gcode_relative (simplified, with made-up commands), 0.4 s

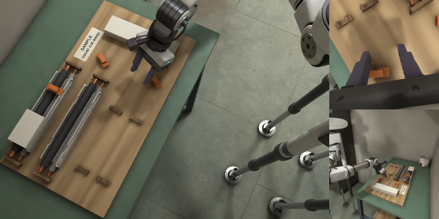R 604 281 80, 9 52 -85, 99 -16 1, 45. Base. Camera 314 538 961, 18 -23 -96, -79 -62 0

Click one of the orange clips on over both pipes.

G91 G1 X-31.1 Y-30.1 Z3.5 A0.2 B0.1 C-5.8 S45.4
